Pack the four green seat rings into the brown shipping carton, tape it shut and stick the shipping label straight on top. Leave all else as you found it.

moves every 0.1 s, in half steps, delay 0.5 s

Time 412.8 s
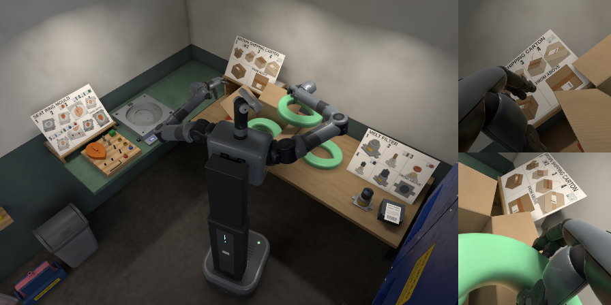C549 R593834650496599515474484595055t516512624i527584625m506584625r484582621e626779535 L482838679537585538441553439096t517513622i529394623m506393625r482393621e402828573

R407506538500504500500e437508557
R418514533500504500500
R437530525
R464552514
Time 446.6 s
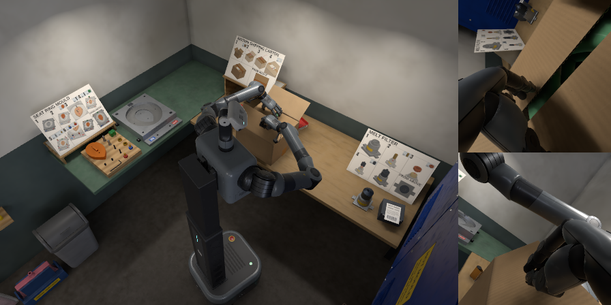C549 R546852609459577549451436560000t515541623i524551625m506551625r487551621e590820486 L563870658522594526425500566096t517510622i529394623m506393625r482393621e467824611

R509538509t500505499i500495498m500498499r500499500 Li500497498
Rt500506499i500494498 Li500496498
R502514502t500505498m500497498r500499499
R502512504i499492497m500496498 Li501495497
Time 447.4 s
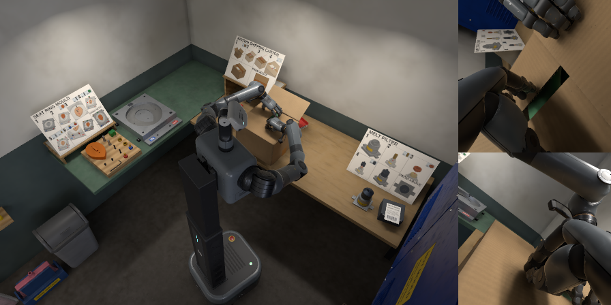C549 R555869620463581545448442563000t516545622i524553625m506552625r487551621e577824500 L563870658522594526425500566096t517510622i529395624m506393625r482393621e467824611

L501434508498496500500
Rt500508496i499491496 L505424513498490498500t499503500i500497498
Ri499490496 L506442517494482495500t498504500i500501500
Rt500509495m500495497r500499500 L509460523493474493500t498504500
L513472528491470493500
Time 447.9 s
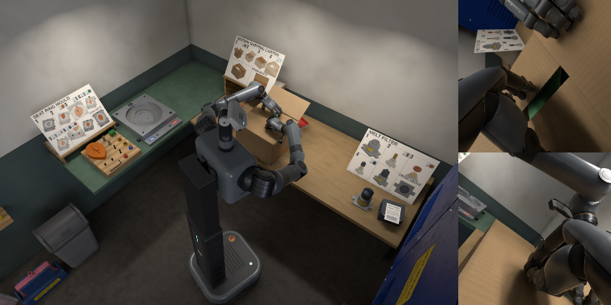C549 R555870620464582545448442563000t516546620i524553625m506552625r487550620e577824500 L563869658522594526424500566096t518509622i529393623m506393625r482393621e467824611

Rt500510494i499490496m500494497 L513478528491468493500i500498499
Rt500511494i499490496r500499500 L513482528491466493500
Rt501512494i499488495m500493497 L513484530491464493500
Rt501508497i499488496m500494498 L513484528491466493500
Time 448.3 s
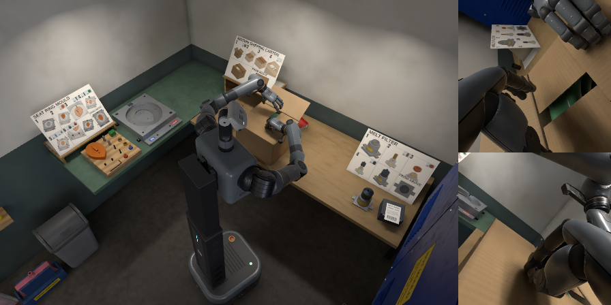C549 R555870620464582545448442563000t516546620i524553625m506552625r487550620e577824501 L564856660522594526420502559096t518511622i529394623m506393625r482393621e466820613

Rt501503500i499490497m500496499 L513484528491466493500
Rt500499502i499493499m500497500r500501500 L513484528491466493500
R502508502498500500500t501500502i500497499m500498499 L513486530491466493500
Rt501501501i500495498 L515484530491464493500
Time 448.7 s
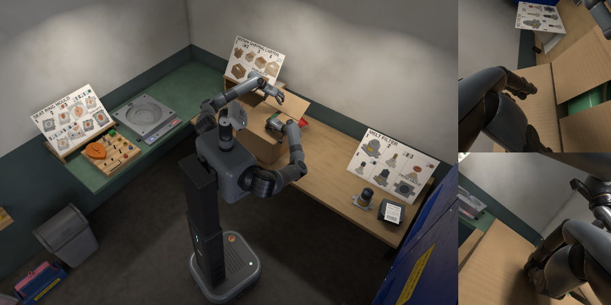C549 R555870620464582545448442563000t515546619i524552625m506552624r487549620e577824501 L567850666520595524407511535096t517513622i529398625m506393625r482393621e466819613

Rt501503500i500494497m500497498 L515484530493464493500
Rt501504499 L513486528493466493500
Rt502505499i499493497m500496498 L513488528491466493500
Rt502507498i499492496 L515486530491466493500
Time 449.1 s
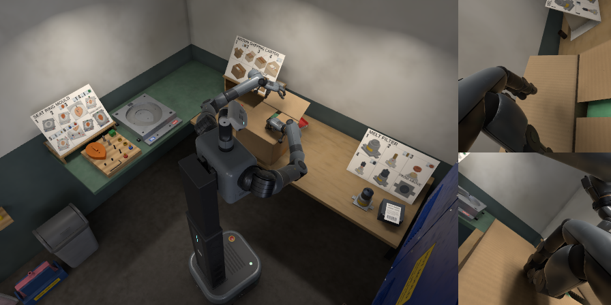C549 R555870620464582545448442563000t516545620i524552626m506552625r487549620e577824501 L569846672520596522402518509096t517513622i529398625m506393625r482393621e467819613

L515486530491466493500
Rt502505498i499493497 L513488530491466493500
Rt500497500i500498499m500498499r500501501 L515492530493468493500
R502510502t500496500i500499499m500499499 L515498532493470493500
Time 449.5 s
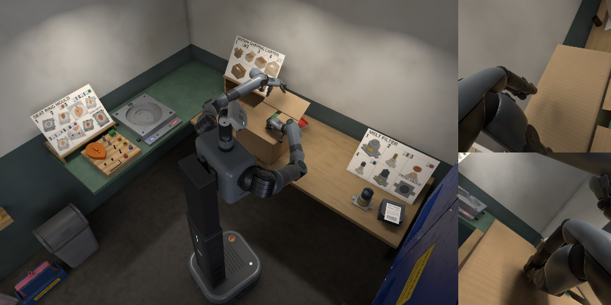C549 R555870620463582544448442563000t516546621i524552625m506552625r487550620e577824501 L572842677519596520404523482096t517513622i529398625m506393625r482393621e469819613

Rt500498500i500498499m500498499 L519508530494474495500
Rt501509496i499492497m500495498r500498499 L521520531494478497500
Rt501511495i499491496m500494498 L523540529496486498500
Rt501511494i499491496m500495497 L521562529
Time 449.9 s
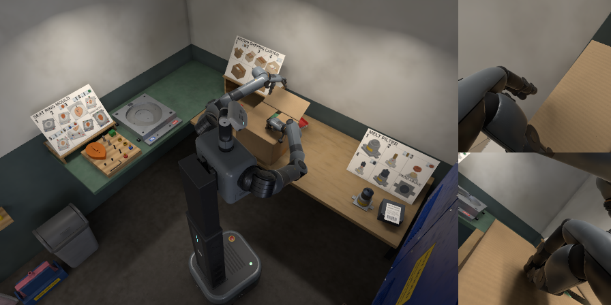C549 R555870620463582544448442563000t516546621i524552625m506552625r487550620e577824501 L574839682520597518412525459096t517513622i529398625m506393625r482393621e474819612

Rt501506497i500495498m500497498 L512574517
Rt500497500i500501500m500499499r500501501 L502572504
Rt499494501i500503501m500500501r500502501 L491562491e481526494
Rt499494501i500503501 L486546484e468526496
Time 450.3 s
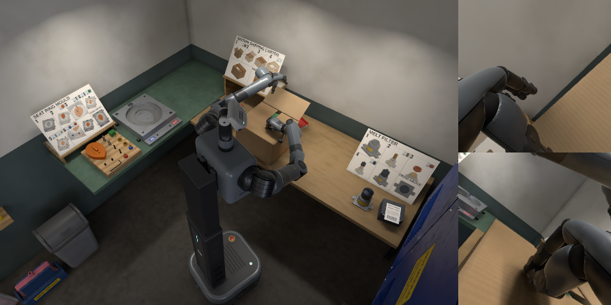C549 R555870620463582544448443563000t515545620i524551625m506552625r487550621e577824501 L578841689520597516424525440096t517513622i529398625m506393625r482393621e482819611

Rt499501498i500498499m500498499r500500499 L477518473498500502500
Rt500506497i499490496m500495497r500498499 L464496460495500506500
Rt500502500i499492497m500496498r500499500 L457482449495502507500i499507503
Rt501499503i500496499r500501501 L456480445495502507500i499512505
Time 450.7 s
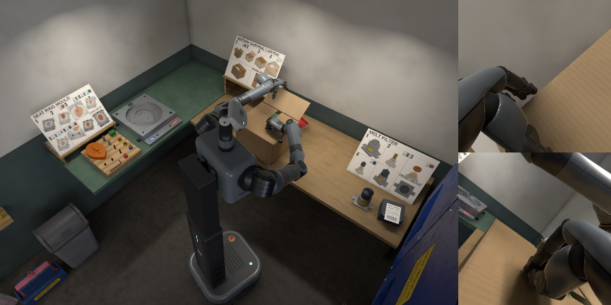C549 R555870620463582544448442563000t515545619i524551625m506552625r487550620e577824501 L580856691520597516425525439096t517513622i529398625m506393625r482393621e487821609

Rt502500503i500497499m500497499r500501500 L456484443493502509500i498515506
Ri500498499m500498499r500501500 L456488445492504513500i498519508
Rt502501501 L456494445490504515500i498521508
Rt502502501i500496498m500496498 L457488451490504515500i498516505
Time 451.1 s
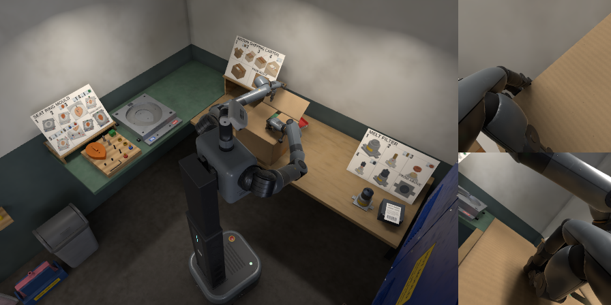C549 R556870620463582544448442563000t514544618i524550625m506552625r487549620e577824501 L575854686520597516426526438096t517513622i530384619m506393625r482393621e478825609

Rt503503501i500495498 L457486451488502515500
Rt503504500i499494497 L457484451488502513500i500504501
Rt503505499i499493497m500495497r500499500 L457488451490502513500i500499500
Rt502503499i499494497 L457496451490502513500i500497499e460484499
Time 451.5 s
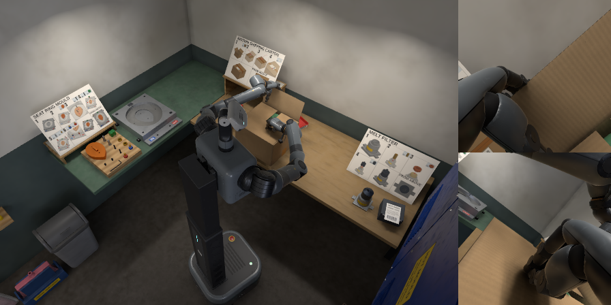C549 R556870620464582545448443563000t514546620i524551625m506553626r487550620e577824501 L567847676518597514425523438096t517513622i530390622m506393625r482393621e465826609

Rt501495501i500498499m500497498r500501500 L459512453491500511500i500496499
Ri500499499m500497499r500501500 L460528459491500509500i500497499
L466546464i501495499
Rt502503499i500495498m500495498r500499500 L473556469498500504500i500496499
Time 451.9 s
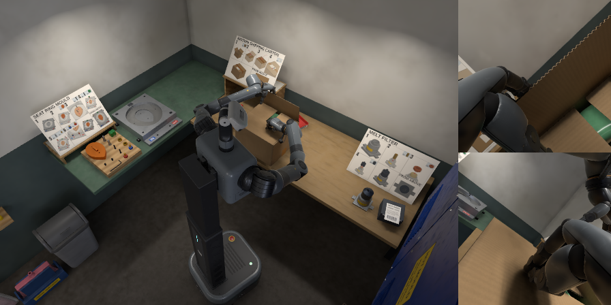C549 R556870620464582544448443563000t515547620i524552625m506553626r487550620e577824501 L556844663508599507423510437096t517513622i528404626m506393625r482393621e456825609

Rt502509496i499491496m500494497 L482564480i500497499
Rt502510495i499491496r500498499 L491568491
Rt502504498i500496498m500496498r500499500 L496572498
Rt502498501r500501500 L498570500
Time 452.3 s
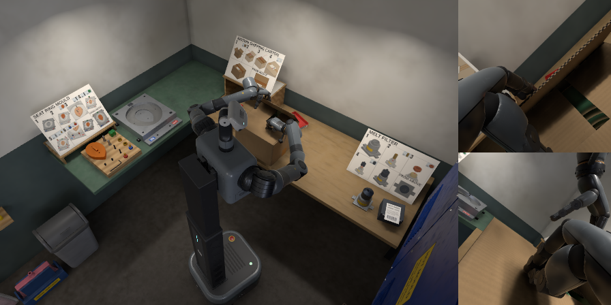C549 R556870620464582544448443563000t515546620i524552625m506553626r487551620e577824501 L547847653501600501422502437096t517513622i529398625m506393625r482393621e447824608

Ri500496499 L500550502i500501500
Ri500499499m500497498
Rt503501501i500498499 L502512504
Rt503502501i500497498m500496498
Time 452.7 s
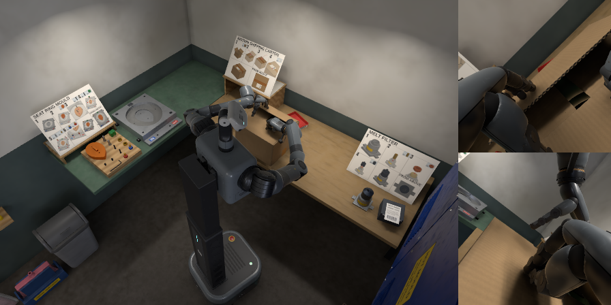C549 R556870620464582544448443563000t514546619i524550625m506553626r487549620e577824501 L544859649501600501423501437096t517513622i529393623m506392624r482393621e441828603

Rt503503501i500495498
R500506500t503504500m500495498 L502504504
R517484488t503505499i499494497 L502474504500500498500
R540454468t503504499i500494497e549482457 L502434504505500494500m500500501
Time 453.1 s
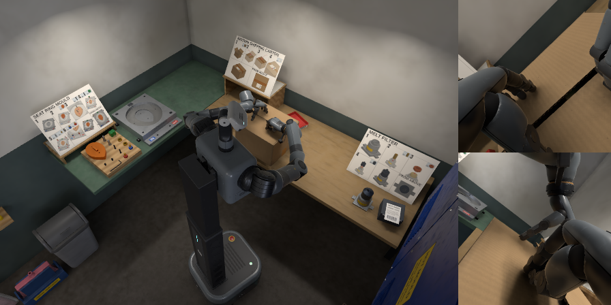C549 R556870620464582544448443563000t514545619i524550625m506553625r487550620e577824501 L543866649501600501423501437096t517513622i529394623m506393624r482393621e440831601

R554432454t502496501i500499499m500497498r500501500e561470444 L500410500507500493500
R554426448i500497499m500497499e555468444 L500402496507500491500i500502501
R550424451i500501500m500498499e546468451 L498402496507500491500
R545424461t501498500i500503501e537468454 L494406499507500491500i500500501m500500499
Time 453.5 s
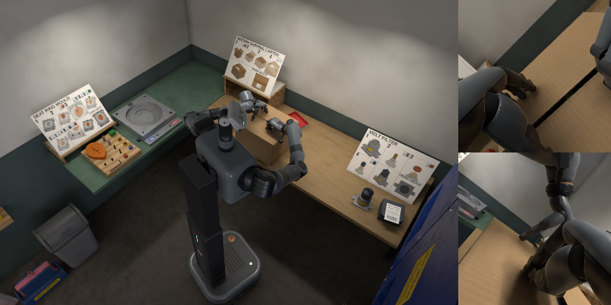C549 R556870620464582544448443563000t514546620i524551625m506553626r487551620e577824501 L543866649501600501423501437096t517513622i529394623m506393624r482393621e440831601

R535420472t501496501i500504501m500501499r500502501e532464465 L483412506507500493500
R525416479t501495501i501507502m500502499e527458475 L471420509505500494500
R513408487t500488502i501511501m500507499r499508500 L455428509502500496500
R505402493t500493501i501508500m500504500r500504500 L441434509
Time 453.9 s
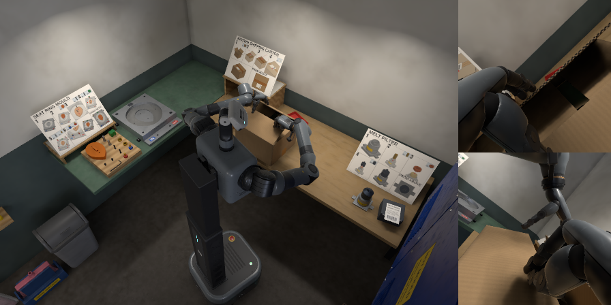C549 R566858612464582544448443564000t514544621i524550625m506552626r487551620e588819490 L544850649506600505423508437096t517513622i529394623m506393625r482393621e438827603

R498402496t500492501m500508501r499508500 L430438510
R498402500t501490500i501511498m500511500r499509500e510448501 L428442514500500500500
R500436500t501486501i501515500m500515500r499514500 L451464511
R500476500t501483501i502516500m500512500r498517500 L481488504
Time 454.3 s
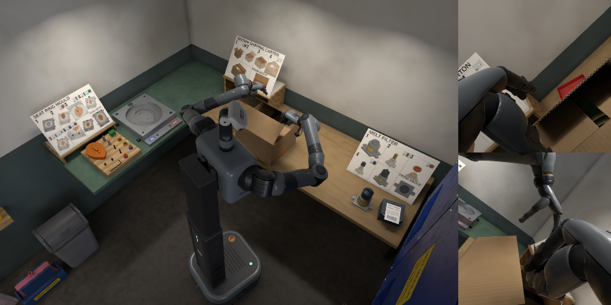C549 R575838605464582545448443564000t515540622i524554626m506553625r487553621e595811482 L539828650513599511424517438096t517513622i529395624m506393624r482393621e436822604

Rt501482501i502518500m500517500r498519500
Rt500485500i501515499m500515500r499515500
Rt500491500r499510500
Rt501496500i500504499
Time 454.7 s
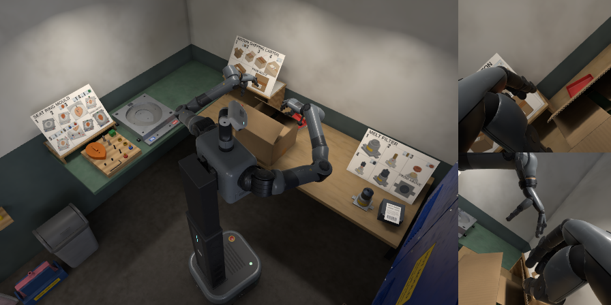C549 R575817604464582545448443564019t515529623i525563625m506564625r486563621e598801481 L525815653514598511424518438096t517513622i529395624m506393624r482393621e429820602

R496498500t501499500
R496498498 L498498500
R498500498
hold
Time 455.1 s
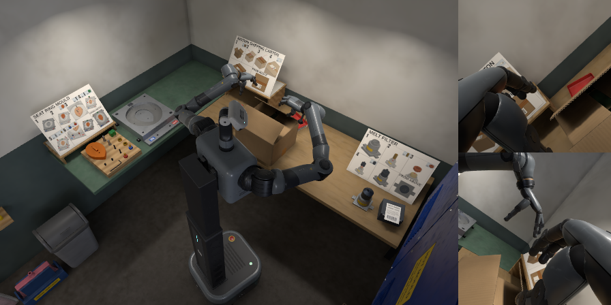C549 R575816604464582544448443564058t516509624i527584625m506583625r484584621e599799482 L524815653513599511424517438096t517513622i529395624m506393624r482393621e429820601

hold
hold
L498500500
B500500503
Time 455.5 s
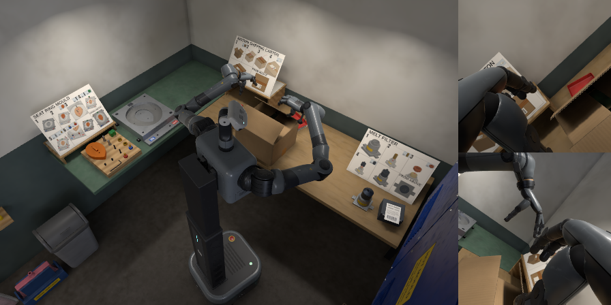C549 R574816604464582544448443563062t517507624i527586624m506586625r484586621e599799481 L524815653513599511424517438096t517513622i529395624m506393624r482393621e429820601

B500500509
B500500516
B500500523
R496500502 B500500528
L496500502 B500500534
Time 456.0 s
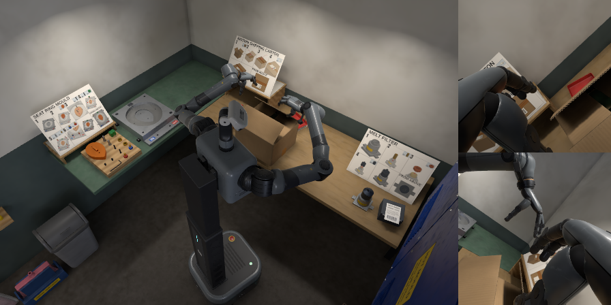C549 R574816604464582544448443564062t517507624i527586624m506586625r484586621e599799481 L524815653513599511424517438096t517513622i529395624m506393624r482393621e429820601

B500500539
B500500544
R498498500 B500500548
L498500498 B500500553
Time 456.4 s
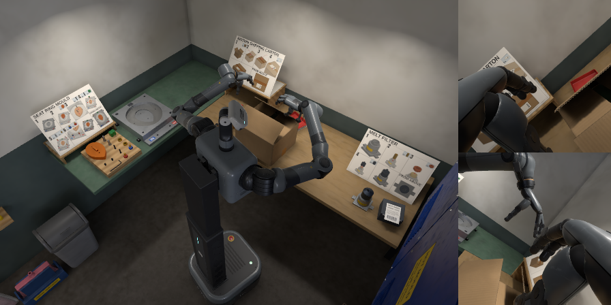C549 R570816607462582543446443561062t517507624i527586624m506586625r484586621e599799486 L517815654513599511426517435096t517513622i529395624m506393624r482393621e424820599

B500500558
R498500500 B500500563
B500500567
R498500500 L498500500 B500500571
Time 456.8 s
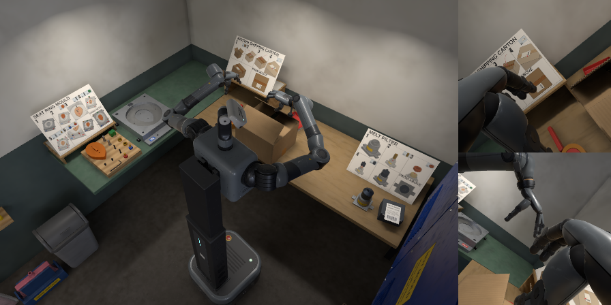C549 R555816617457582538439443555062t517507624i527586624m506586625r484586621e598799499 L498815658511599513434517427096t517513622i529395624m506393624r482393621e412820592

B500500574
B500500577
B500500580
L498498498 B500500582
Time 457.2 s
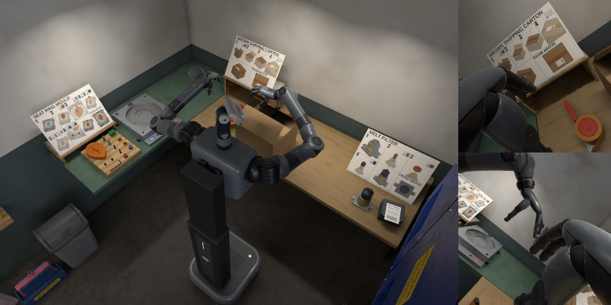C549 R532816627451582530431443544062t517507624i527586624m506586625r484586621e595799519 L468815658509599514448517416096t517513622i529395624m506393624r482393621e395820578

B500500584
B500500586
B500500586
B500500587
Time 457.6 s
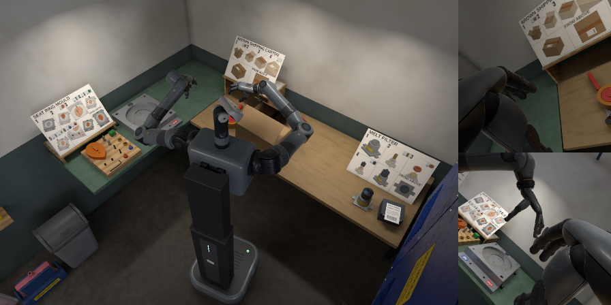C549 R500816635446582519423443527062t517507624i527586624m506586625r484586621e585799543 L431815651506599516467517407096t517513622i529395624m506393624r482393621e377820557

B500500586
B500500587
B500500586
B500500585
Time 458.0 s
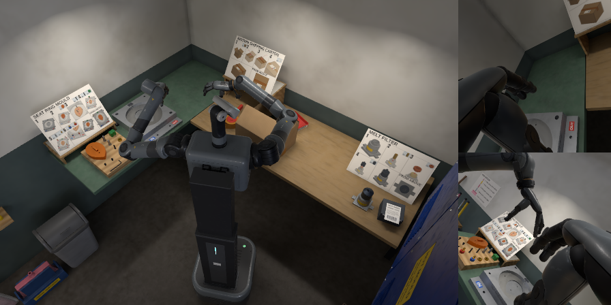C549 R463816635443582505418443507062t517507624i527586624m506586625r484586621e568799567 L392815633502599517491517402096t517513622i529395624m506393624r482393621e364820529

B500500583
B500500581
B500500578
B500500575
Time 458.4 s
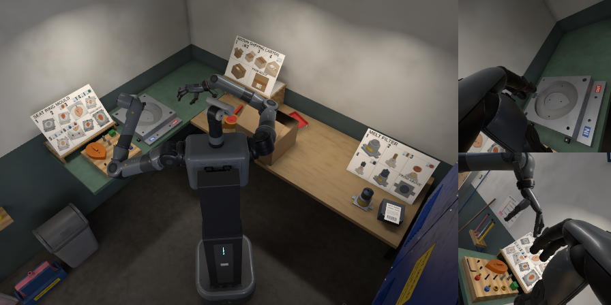C549 R430816627443582492419443489062t517507624i527586624m506586625r484586621e545799587 L362815609498599517514517402096t517513622i529395624m506393624r482393621e357820497

B500500571
B500500568
B500500564
L502500502 B500500561
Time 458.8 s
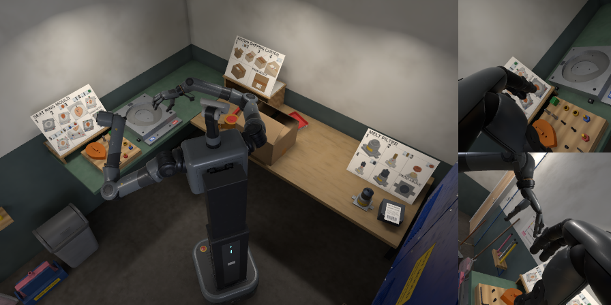C549 R393816607448582476425443467062t517507624i527586624m506586625r484586621e518799599 L333815571493599516540517410096t517513622i529395624m506393624r482393621e359820466

B500500556
B500500551
R502500502 B500500545
B500500540
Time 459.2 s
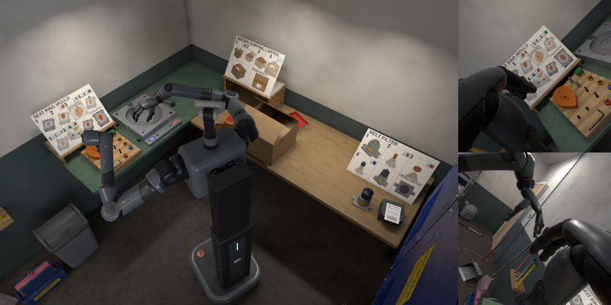C549 R370816585454582466434443451062t517507624i527586624m506586625r484586621e493799605 L318815537490599514559517421096t517513622i529395624m506393624r482393621e366820440

L502498502 B500500534
B500500529
B500500523
R502500502 L502500502 B500500517
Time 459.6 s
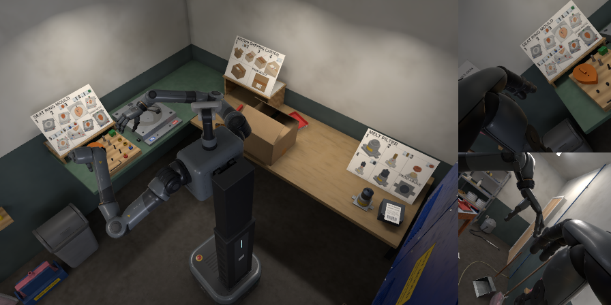C549 R355816565461582458444443440062t517507624i527586624m506586625r484586621e473799605 L312815508488599512572517432096t517513622i529395624m506393624r482393621e376820421

L502500504 B500500511
B500500506
B503500502
R502498502 B510500499
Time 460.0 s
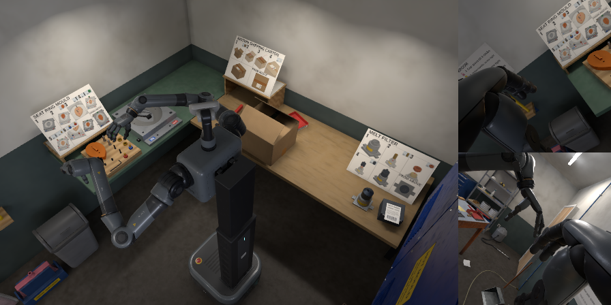C549 R347816551465582454450443435062t517507624i527586624m506586625r484586621e460799604 L311815490486599511579517441096t517513622i529395624m506393624r482393621e384820410

B519500499
B528500499
R491506507 B537500499
B544500499
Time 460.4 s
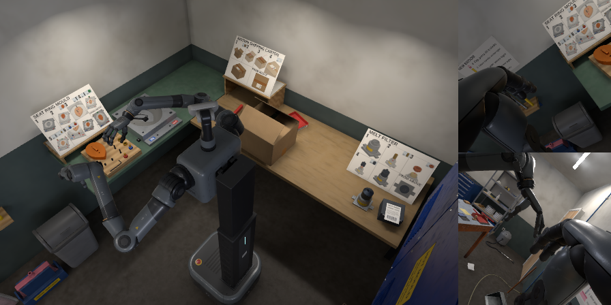C549 R345816546467582453453443433062t517507624i527586624m506586625r484586621e456799603 L311815484486599510581517444096t517513622i529395624m506393624r482393621e387820406

B550500500
B555500500
B560500500
B563500500
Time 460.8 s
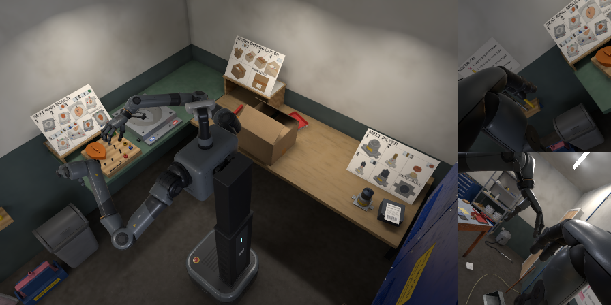C549 R342815549467582453453443433062t517507624i527586624m506586625r484586621e450799608 L308814487486598510581518444096t517513622i529395624m506393624r482393621e381820411

B565500500
B566500500
B565500500
B561500500
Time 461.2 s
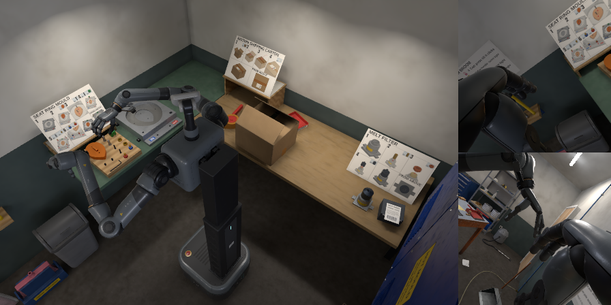C549 R323816564467582453453443433062t517507624i527586624m506586625r484586621e434799621 L289815502486599510581517444096t517513622i529395624m506393624r482393621e365820425

L502498498 B557500500
B553500500
B547500500
B539500500
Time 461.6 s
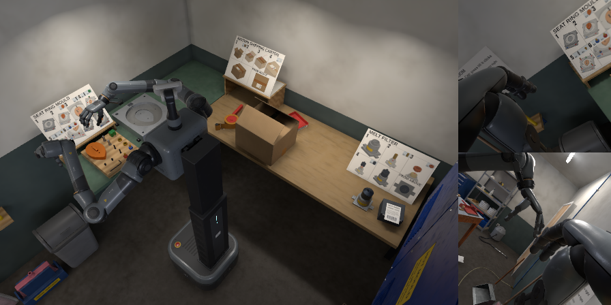C549 R304816580467582453453443433062t517507624i527586624m506586625r484586621e413799639 L271815518486599510581517443096t517513622i529395624m506393624r482393621e343820443

B531500500
B523500500
B514500500
B506500499
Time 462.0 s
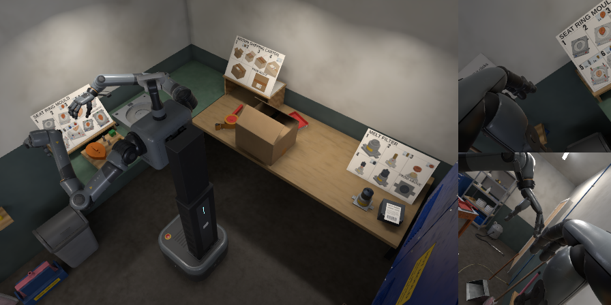C549 R282816598467582453453443433062t517507624i527586624m506586625r484586621e393799655 L248815537486599510581517443096t517513622i529395624m506393624r482393621e323820459

B501500492
B499500479
B499500463
R501500508 L501500508 B500500450
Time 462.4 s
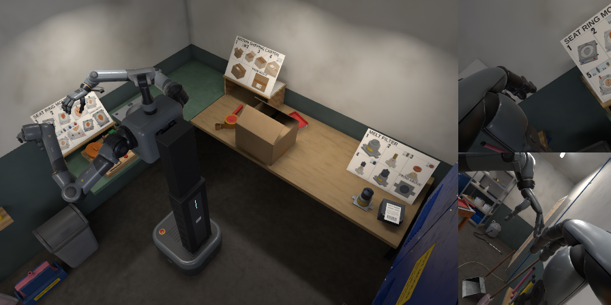C549 R270816608467582453453443433062t517507624i527586624m506586625r484586621e382799664 L236815546486599510581517443096t517513622i529395624m506393624r482393621e312820468

B500500440
R503502508 L501500508500502500500 B500500433
R504500502 L502498502 B500500428
B500500425
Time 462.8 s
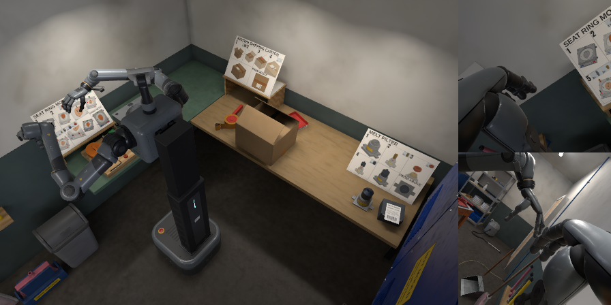C549 R271816611466582454451443434062t517507624i527586624m506586625r484586621e384799665 L236815550486599510579517442096t517513622i529395624m506393624r482393621e309820471

L502498498 B500500426
B500500430
B500500435
B500500444
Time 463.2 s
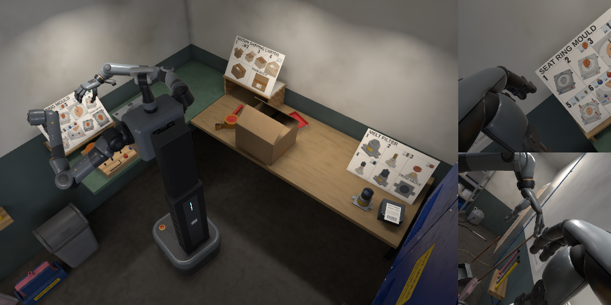C549 R281816631460582459442443442062t517507624i527586624m506586625r484586621e404799668 L237815575488599512570517431096t517513622i529395624m506393624r482393621e297820489

L500500496 B500500456
R498498496 B500500470
R497498494 L497500494 B500500484
R495500493 L495500493
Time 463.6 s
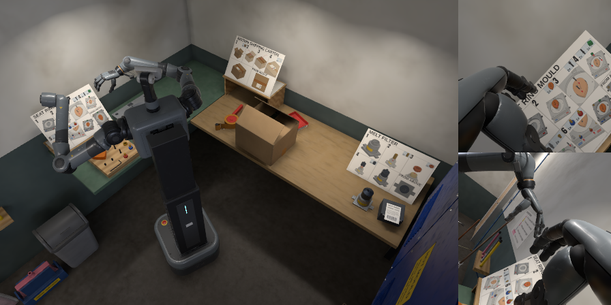C549 R302816656452582469431443456062t517507624i527586624m506586625r484586621e430799665 L247815612491598515553517417096t517513622i529395624m506393624r482393621e286820514

L494500495500498500500
L498500500
hold
hold
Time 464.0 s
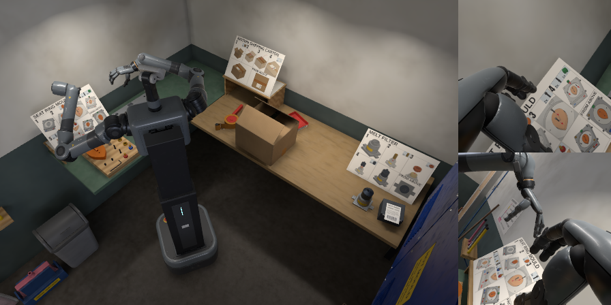C549 R321816672447582477425442467062t517507624i527586624m506586625r484586621e446799661 L259815636493599516539517409096t517513622i529395624m506393624r482393621e283820531

hold
Rt500498501i500503501m500501500r500499500
Rt500493500i501507501m500506500r501487497
Rt500486500i501515500m500513500r503465482
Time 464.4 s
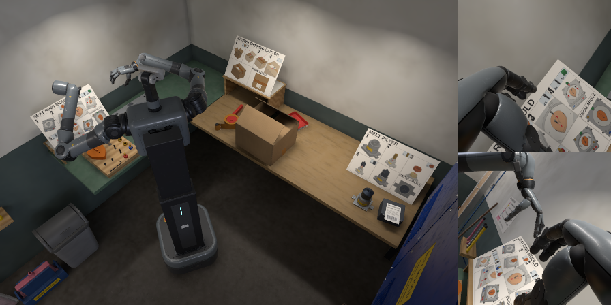C549 R322816672447582478424443469062t517507624i527586624m506586625r484586621e446799661 L260815638494599516538517409096t517513622i529395624m506393624r482393621e282820532

Rt500483498i501515499m500518500r503456458
Rt500487498i501510499m500516500r502468452
Rt500493498i501506498r500487464
Rm500504499
